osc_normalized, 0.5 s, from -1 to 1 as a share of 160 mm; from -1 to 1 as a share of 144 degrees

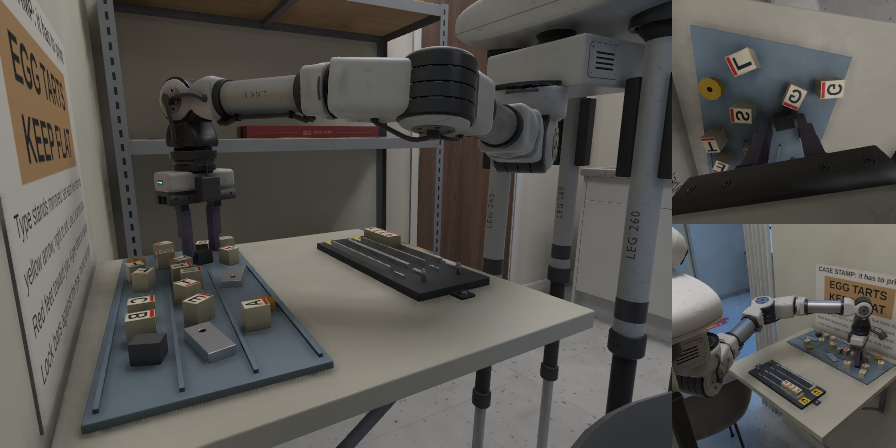R 817 -138 37, 0 0 -100, -94 -34 0, 35. Base. Camera 913 515 194, -45 -87 -20, -88 47 -2

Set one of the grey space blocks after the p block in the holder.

[-0.002, 0.000, -0.014, 0.000, -0.001, -0.001, 0.69, 0.000, 0.000, 0.000]
